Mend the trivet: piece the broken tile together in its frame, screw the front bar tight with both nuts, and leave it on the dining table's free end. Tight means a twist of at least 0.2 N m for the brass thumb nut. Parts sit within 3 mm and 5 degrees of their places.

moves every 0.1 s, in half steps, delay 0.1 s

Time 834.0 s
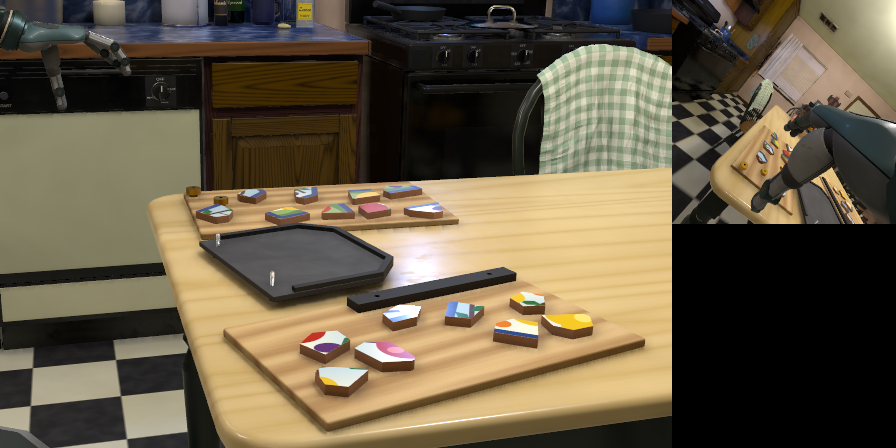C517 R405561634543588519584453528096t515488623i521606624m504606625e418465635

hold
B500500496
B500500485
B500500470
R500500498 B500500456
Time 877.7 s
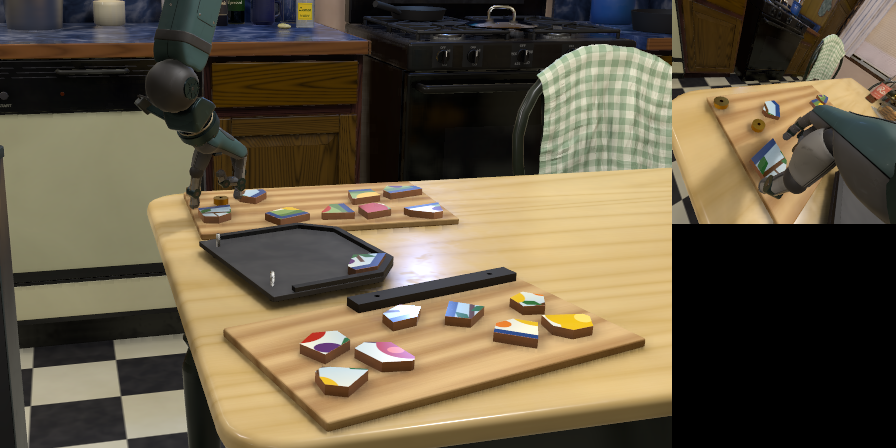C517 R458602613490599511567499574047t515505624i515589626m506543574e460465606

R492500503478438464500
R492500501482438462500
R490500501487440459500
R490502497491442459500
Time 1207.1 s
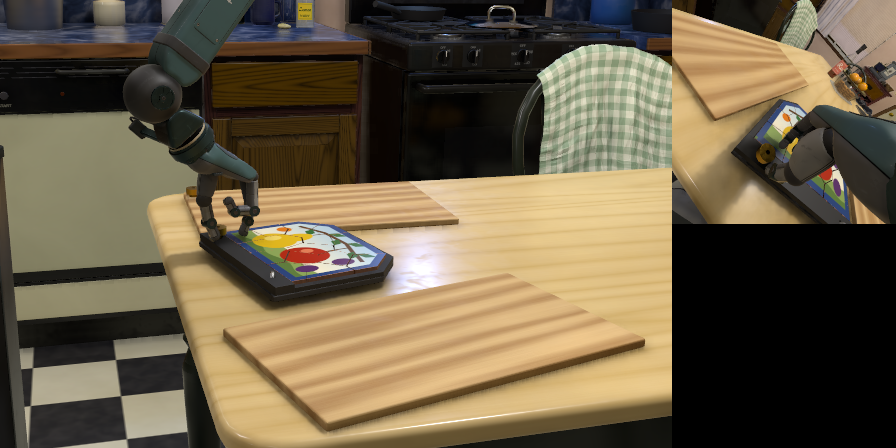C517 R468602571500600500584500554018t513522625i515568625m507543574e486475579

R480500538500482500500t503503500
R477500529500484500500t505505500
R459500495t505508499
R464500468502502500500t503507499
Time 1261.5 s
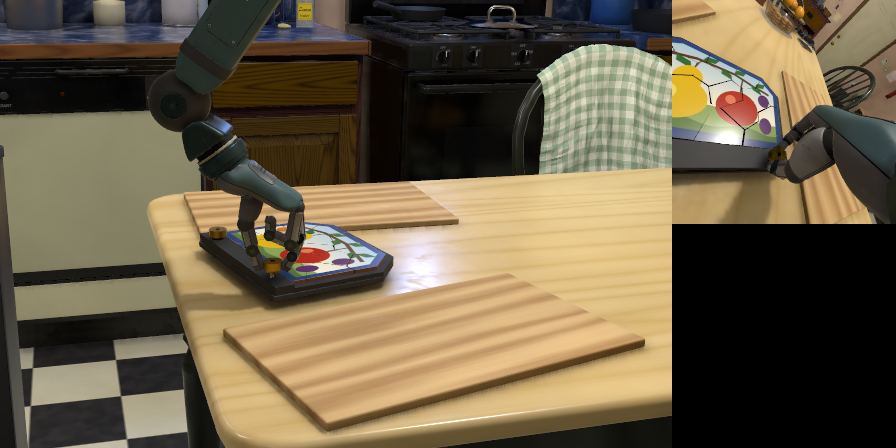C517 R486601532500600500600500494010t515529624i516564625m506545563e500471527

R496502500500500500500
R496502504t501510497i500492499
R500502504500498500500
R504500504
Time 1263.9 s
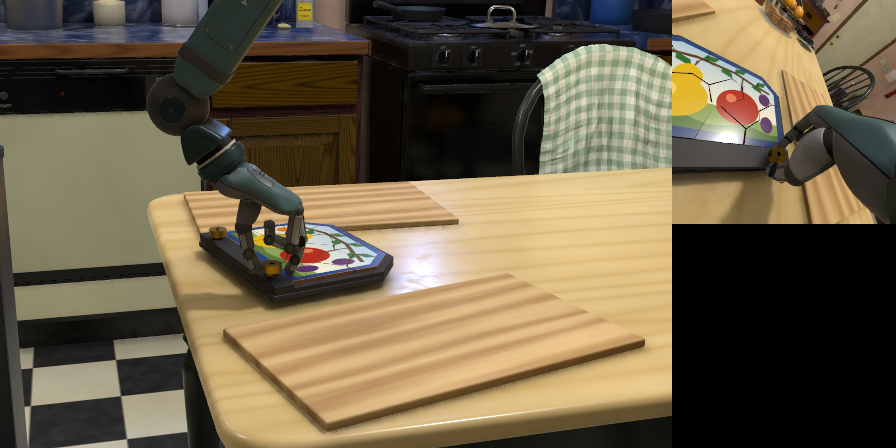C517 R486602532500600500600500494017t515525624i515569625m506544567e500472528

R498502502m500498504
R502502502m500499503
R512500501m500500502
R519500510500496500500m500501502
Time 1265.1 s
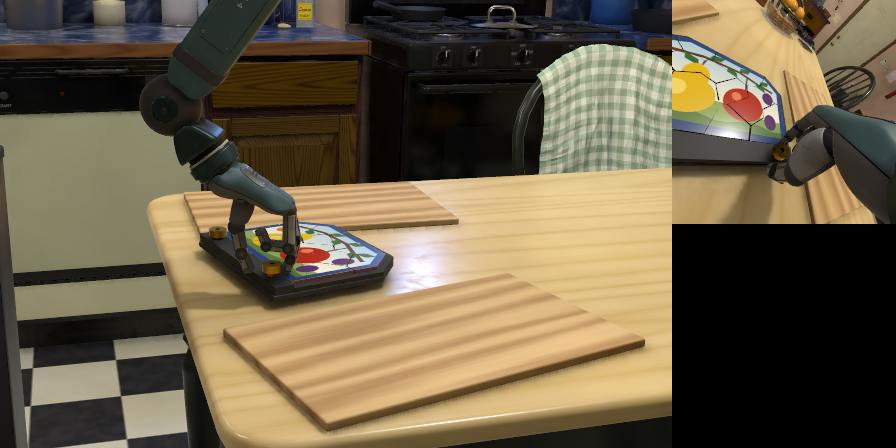C517 R483602531501600500600500491019t515524624i516573626m506543574e500474525

R538500478i499495499
R548500501500496500500
R519500524498488500500i500499500
R500500538500484500500i501500500
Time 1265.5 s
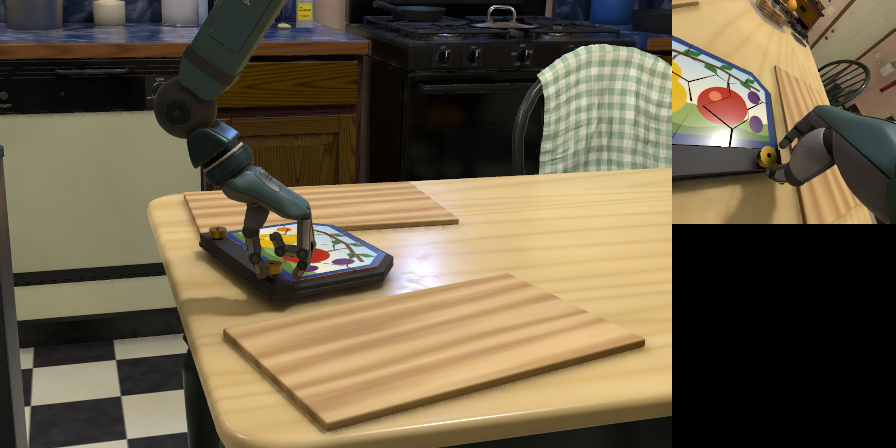C517 R489602530500600500600500492019t512522625i515569625m506543574e500471525

R509500543500484500500
R500500536500488500500t505505499
R464500522500492500500t505508499i499500500
R452500499500502500500t503507499
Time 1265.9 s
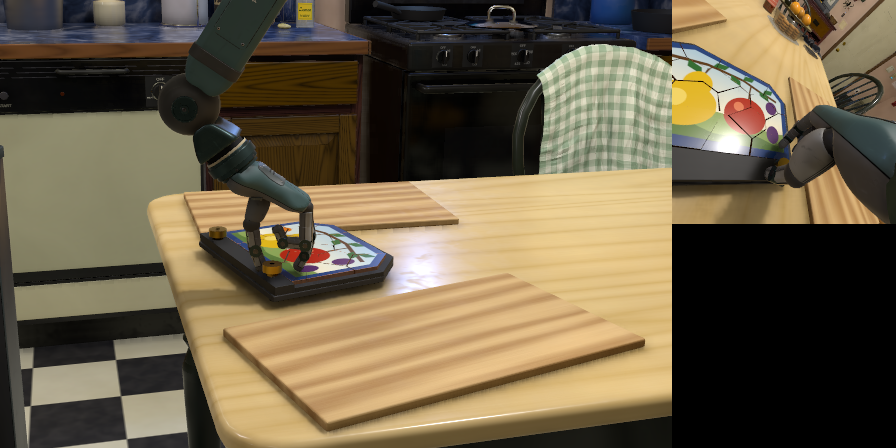C517 R486602537500600500600500501017t516524624i516569625m506543574e500472533

R479500474500512500500t500501500
R499500460500518500500t499499500
R489500455500518500500
R500500464500514500500
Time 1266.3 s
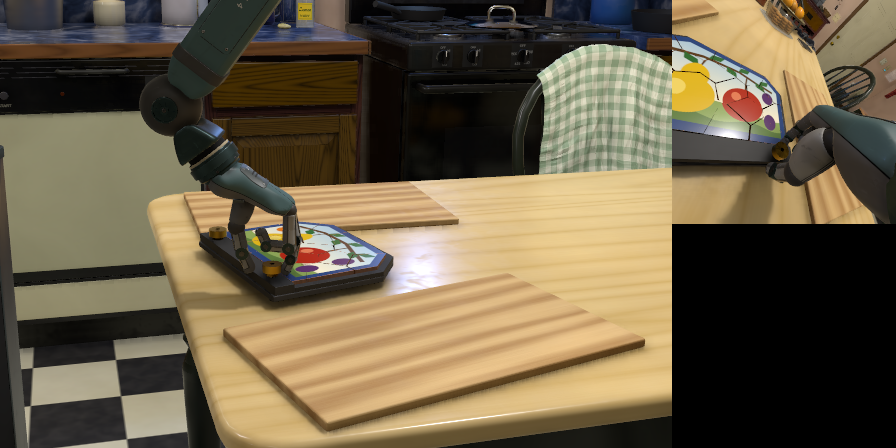C517 R483602530500600500600500491018t516525624i515572626m506543574e500474525

R538500480i500495499
R548500501500498500500i500498500
R521500524500490500500i500500501
R500500538500484500500i500501500
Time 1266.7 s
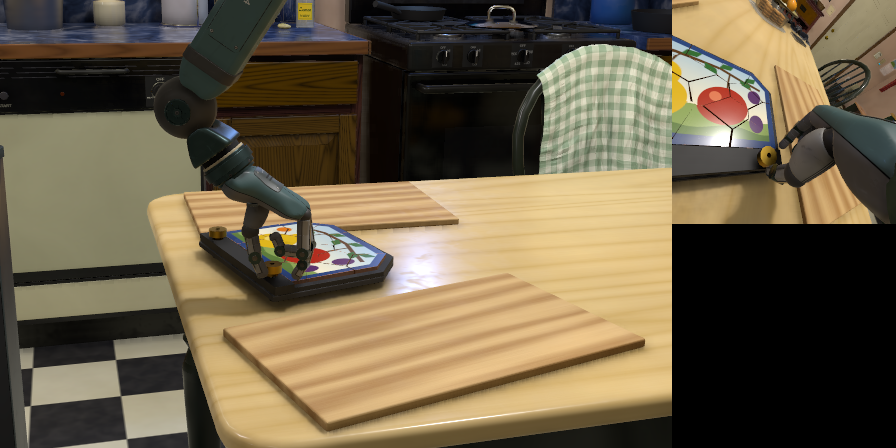C517 R489602530500600500600500491019t512522624i515569626m506543574e500471525

R509500543500482500500
R500500536500486500500t506505500
R464500522t506508500
R451500497500502500500t503507500
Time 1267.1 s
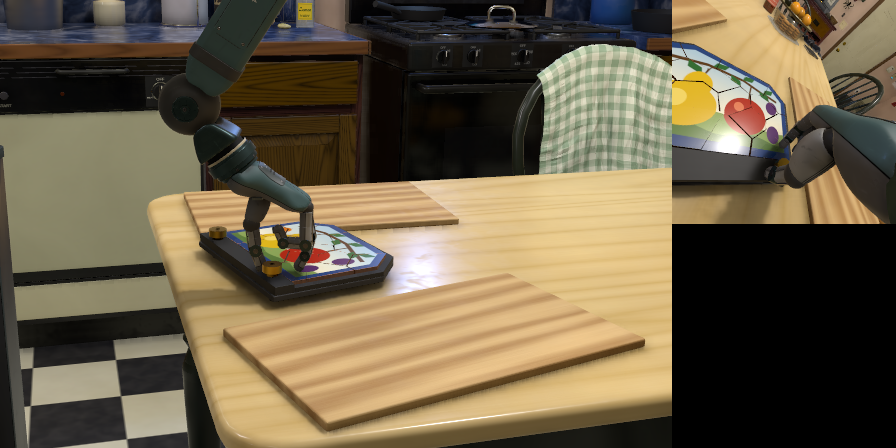C517 R486602537500600500600500501018t516524624i515570625m506543574e500472533

R479498474500510500500t500501500
R500500462500516500500t498499500
R489502457500520500500i499497500
R500500462500516500500t499499500i500495500
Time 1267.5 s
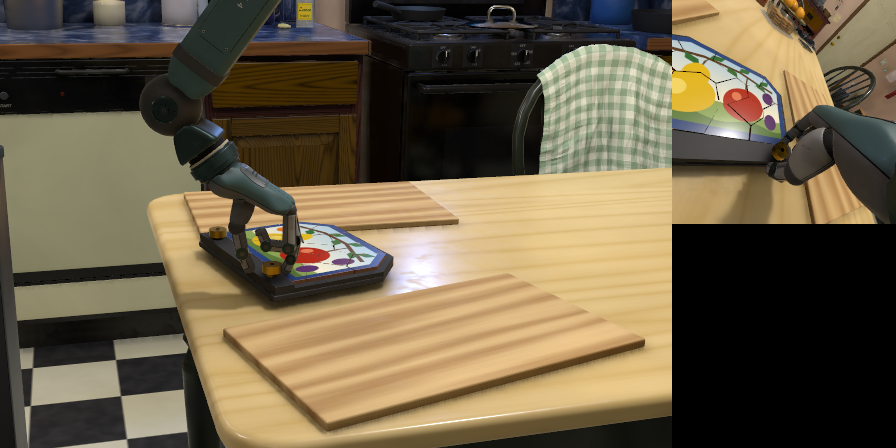C517 R483602531500600500600500491018t515525624i515573626m506543574e500474525

R538500478
R550500500500496500500i500498500
R521500524498488500500
R498498538500484500500i500501500
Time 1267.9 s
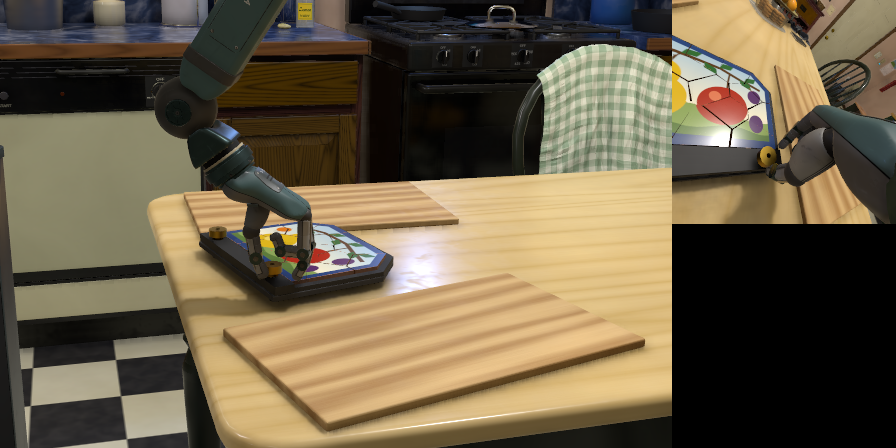C517 R489602530500600500600500492019t512522624i515569626m506543574e500471525

R509498543500484500500t504502500
R500500536500488500500t506504500
R464500522500492500500t506508499
R452500499500500500500
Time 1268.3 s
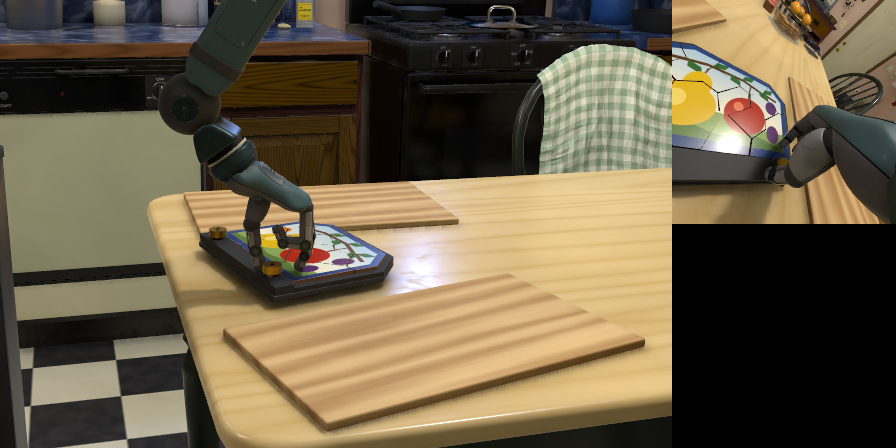C517 R486602537500600500600500501018t516524625i515570626m506543574e501472533

R479500476500510498500t500501500
R500500462502518500500t499499500
R489502455500520502500i499497499
R500500462500516500500t499499500
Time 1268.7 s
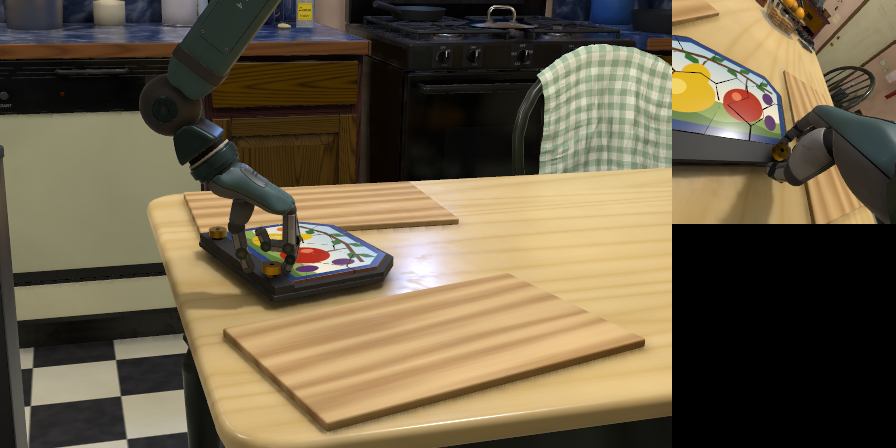C517 R483602531500600500600500491019t516525624i515573626m506543574e500474525

R538500478500506500500i500495499
R553500490i500498500
R534500496i500499500
Ri500501500
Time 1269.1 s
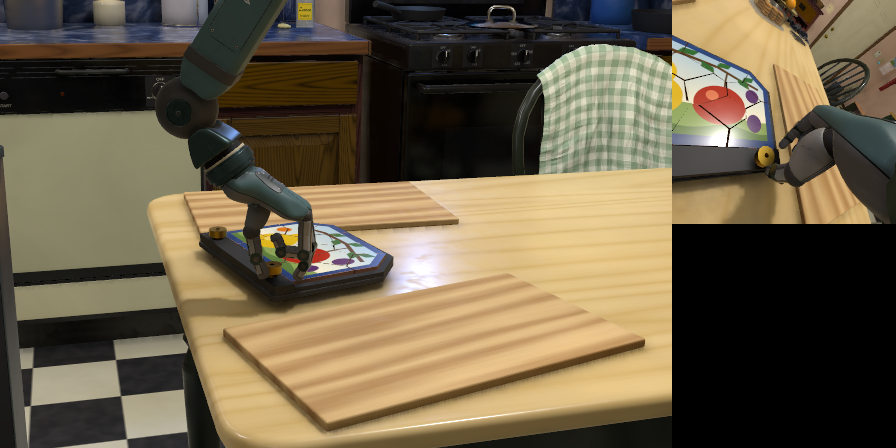C517 R490602528500600500599500488018t514523624i515569625m506543574e500470523

Rt501501500
hold
R497500510500496500500t501501500
R487500528500490500500
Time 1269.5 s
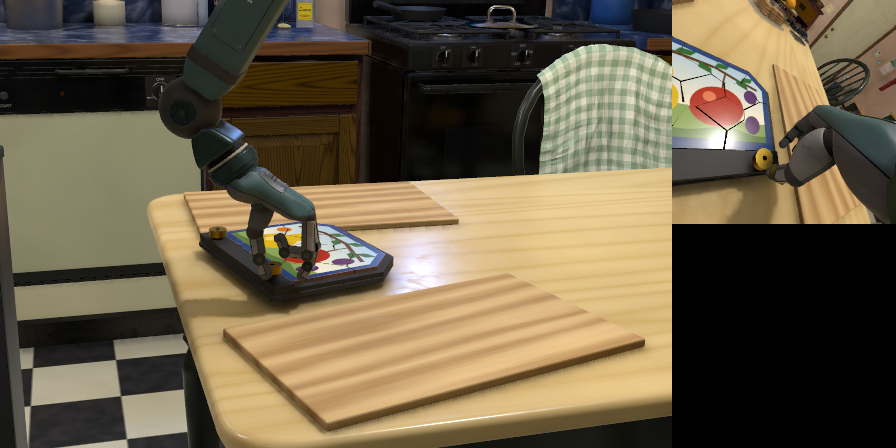C517 R490602528500600500599500489018t513524624i515570625m506543574e500470523

R490500539500486500500t503501500
R507500545500484500500
R498500538500486500500t507505500
R464498522500492498500t506508499
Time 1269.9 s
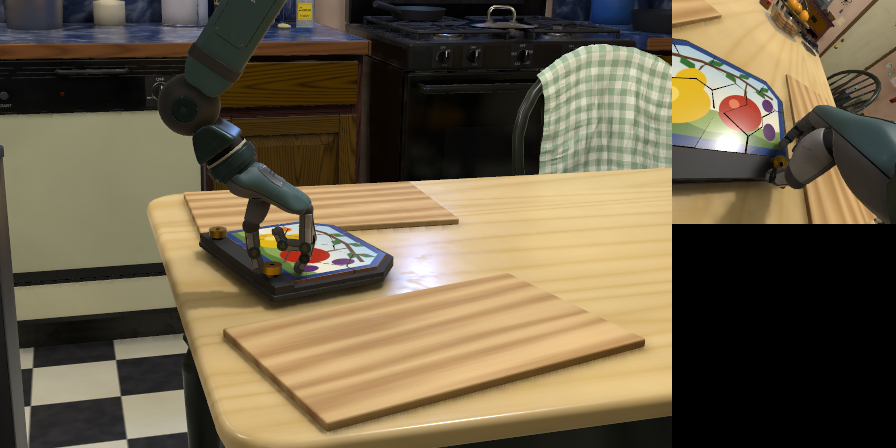C517 R489602536500600500600500500021t515521625i515570625m506543574e501471533

R451500497500502500500
R479500474500512500500t499501500
R500500462500516500500t498499500
R489502457500518500500i499497500
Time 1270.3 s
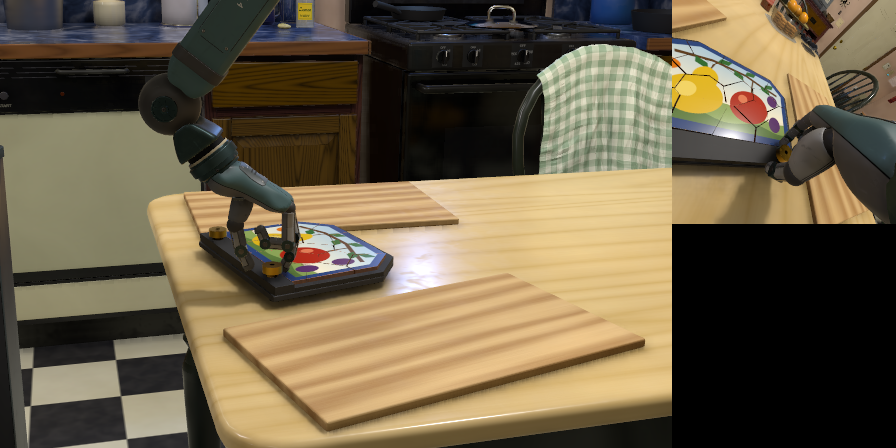C517 R484602533500600500600500495018t516525624i516573626m506543574e500474528

R500500462500516500500i499495500
R538500478i500494499
R550500500500498500500i500498499
R521500524498488500500
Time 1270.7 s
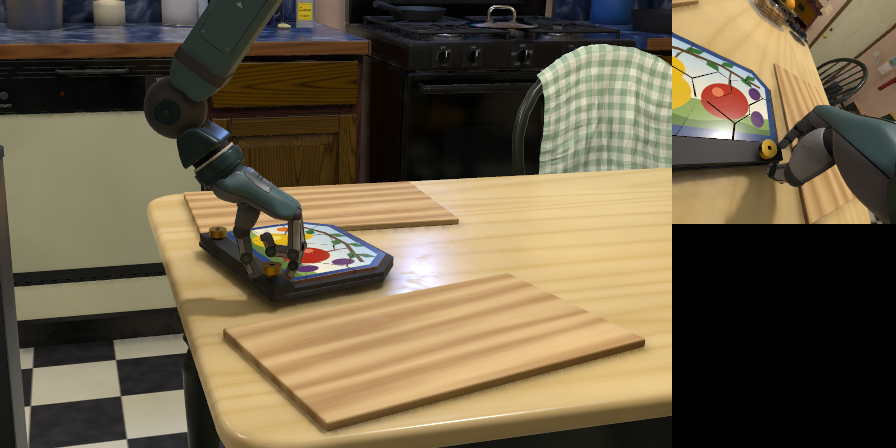C517 R489602529500600500599500489017t515524624i515568625m506543574e500471524

R500500538500484500500i500501500
R509500543500484500500
R498500536500486500500t506505500
R462500522500492500500t506508500
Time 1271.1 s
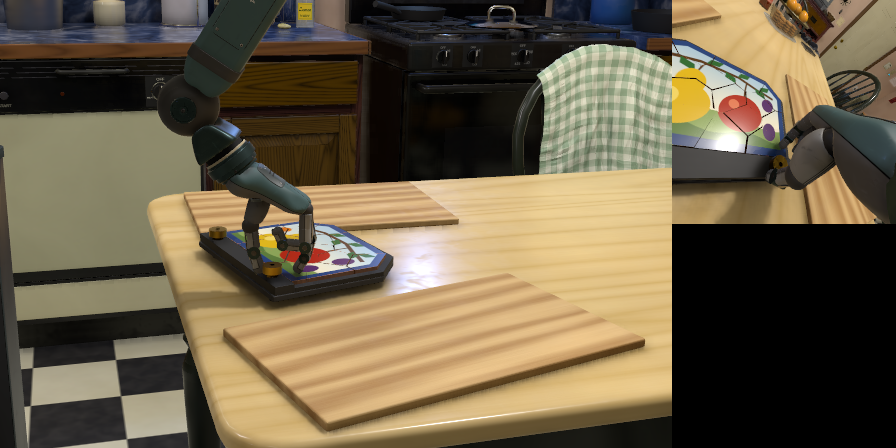C517 R489602536500600500600500500021t514520625i515569625m506543574e501471532

R452500499500502500500t503507500
R479498474500510500500t500501500
R500500462500516500500
R489502455500520500500i499497500
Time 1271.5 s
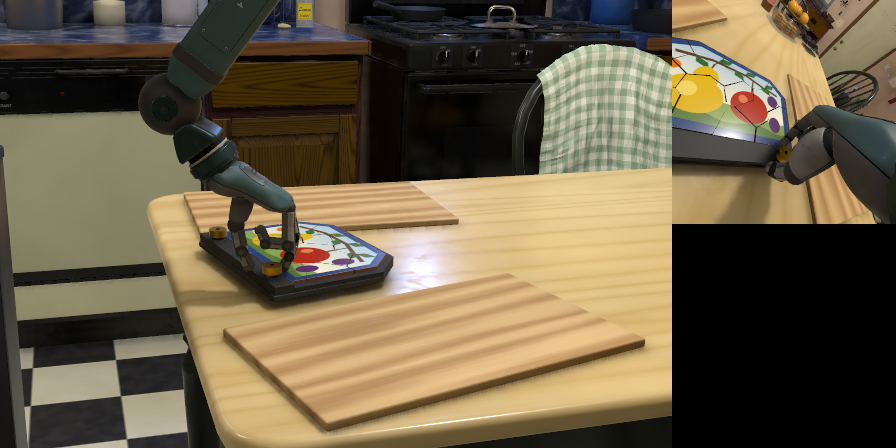C517 R484602533500600500600500495018t516525624i515573625m506543574e500474528

R500500462500516500500t499499500
R538500478i500495500
R550500500500498500500i500498500
R521500526500490500500
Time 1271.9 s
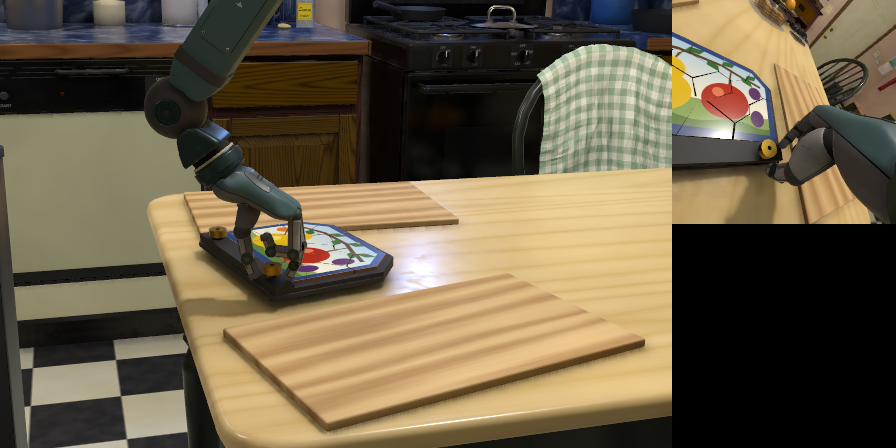C517 R489602529500600500599500489017t515524625i515569626m506543574e500471523

R500498538500484500500
R509500543500482500500i500501500
R498500536500486500500t506505500
R462500522500492500500t506508499
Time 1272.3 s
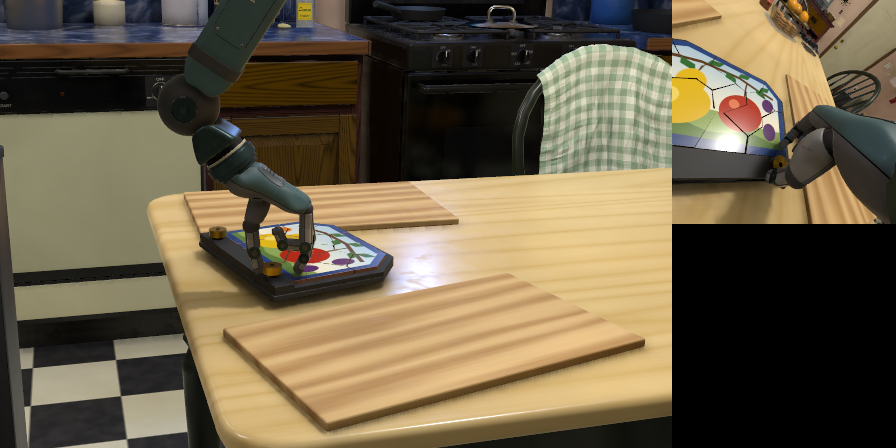C517 R489602536500600500600500500021t514520625i515570626m506543574e501471532

R451500497500502500500t503507499
R479500474500512500500t500501500i500499500
R500500462500516500500t499499500
R489500457500518500500
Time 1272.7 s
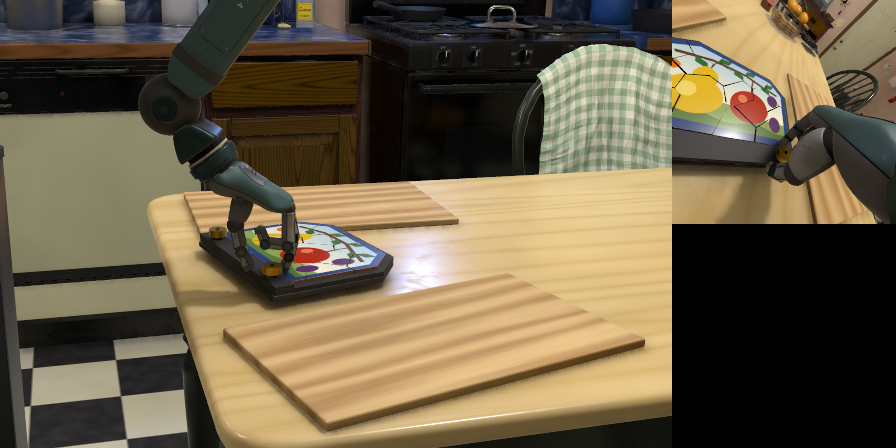C517 R484602533500600500600500495018t516525624i515573626m506543574e500474528

R500500462500516500500t499499500i500495499
R538500478i500494499
R550500500500498500500i500498499
R521500524500488500500i499500500
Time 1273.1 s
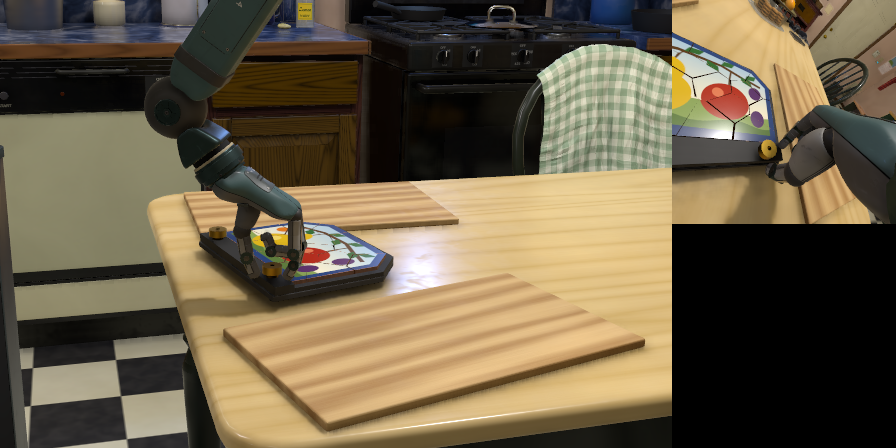C517 R489602529500600500599500489017t515524624i515568625m506543574e500471524

R500500538500484500500i500501500
R509500543500482500500t504503500
R498500536500486500500t506505500
R462500522t506508499
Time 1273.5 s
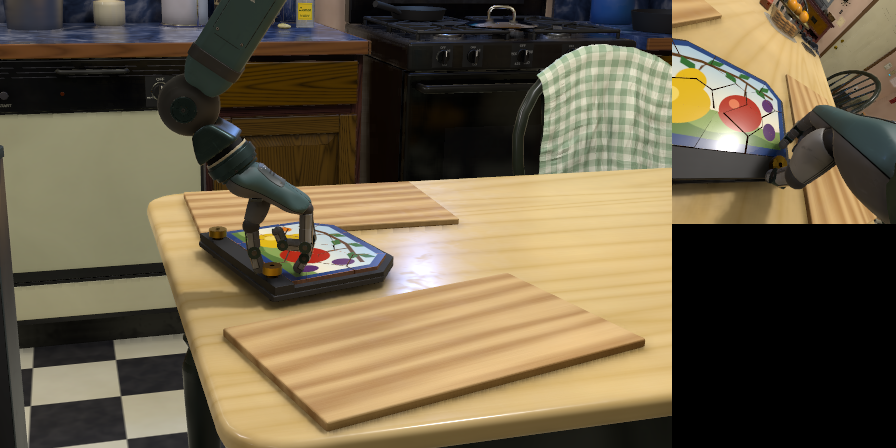C517 R489602536500600500600500500021t514520625i515569625m506543574e501471532

R451500497500502500500t503507499
R479500474500510500500t500501500
R500500462500516500500t499499500
R489500457500520500500t498498500i499497500
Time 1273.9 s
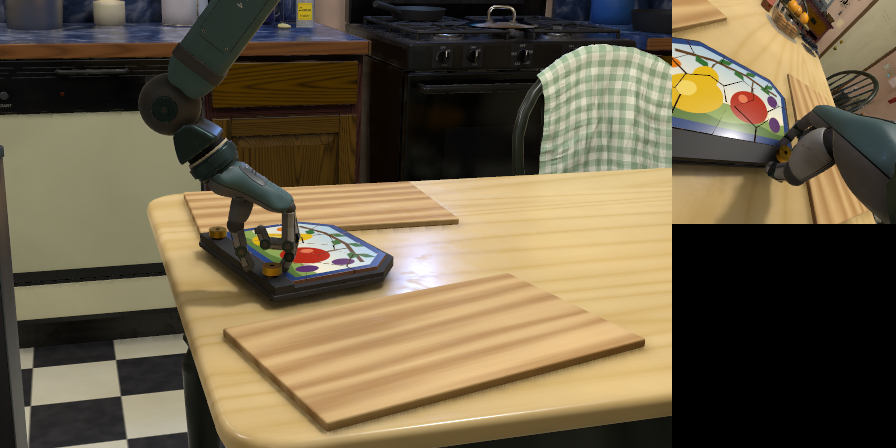C517 R484602533500600500600500495018t516525624i516573626m506543574e500474528

R500500462500516500500
R538500478i499494499
R550500500500496500500i500498499
R521500524500488502500
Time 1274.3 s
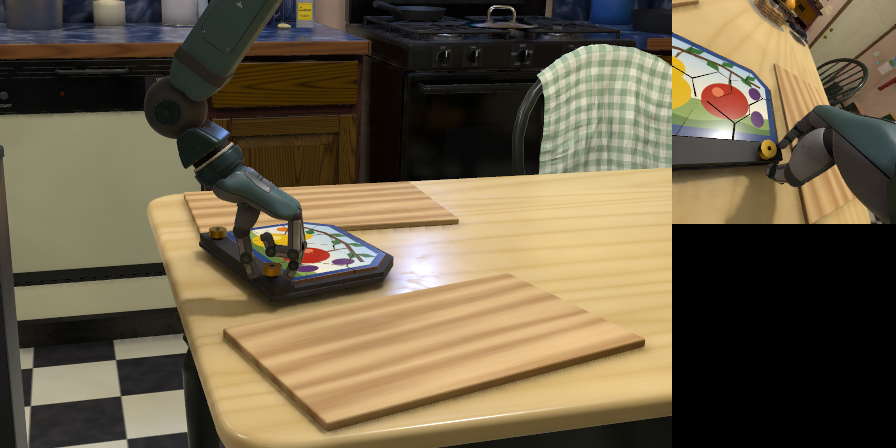C517 R489602529501600500599500489017t515524624i515568625m506543574e500471524

R500500538500484500500i500501500
R509500543500484500500t504503500
R498500536500486500500t506505500
R462500522t506508500
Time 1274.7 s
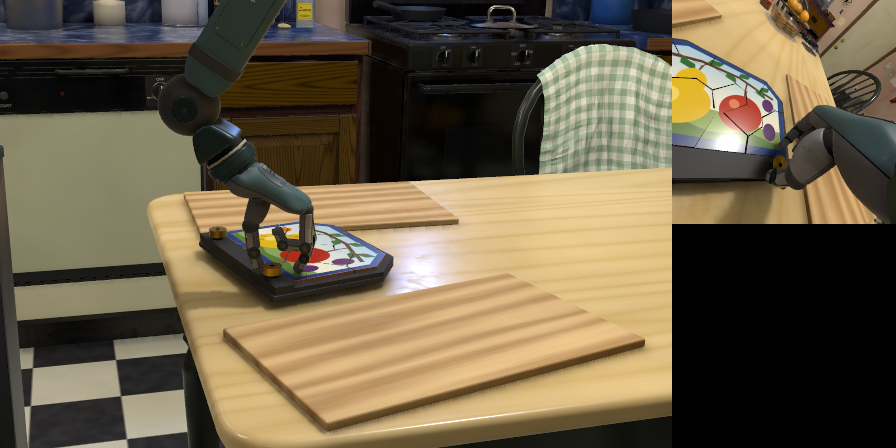C517 R489602536500600500600500500021t514520625i515569625m506543574e501471532

R452500499502502500500t503507499
R479498474500512500500t500501500
R499500460500516500500t498499500
R489502455500518500500
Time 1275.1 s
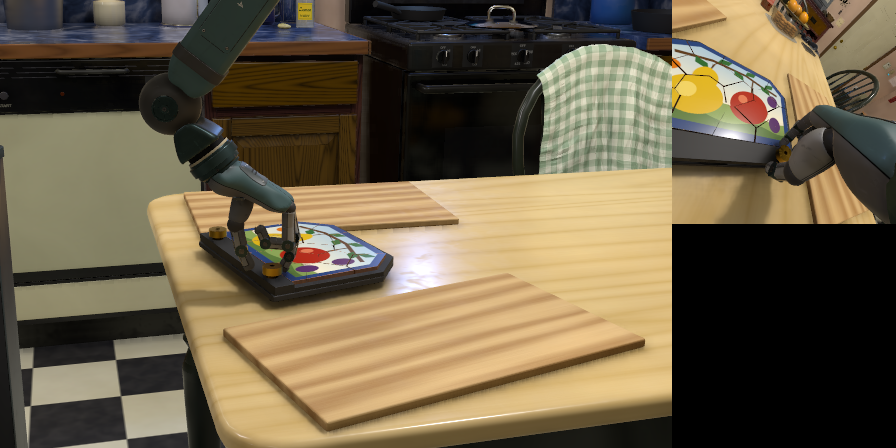C517 R484602533500600500600500494018t516525624i515573626m506543574e500473528

R500500464500514500500t499499500i500495500
R538500478i500495500
R555500490i500498500
R534500496
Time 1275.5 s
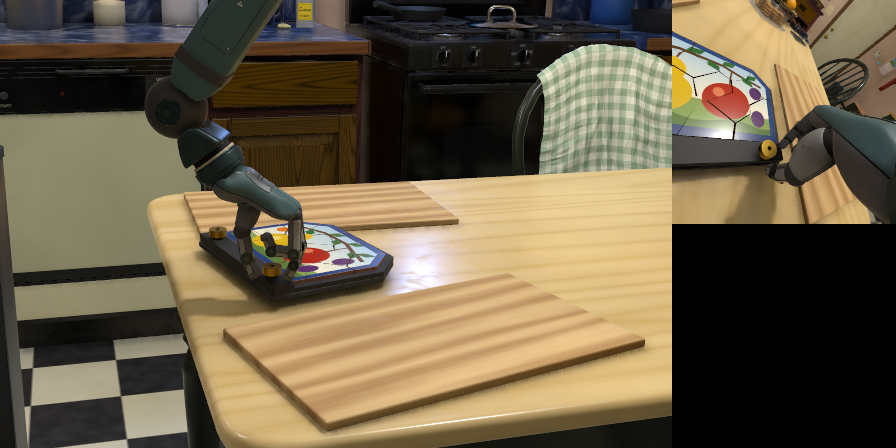C517 R489602528500600500599500488017t515524624i515569626m506543574e500471523

Ri500501500
hold
R500498500
R495500511500496500500
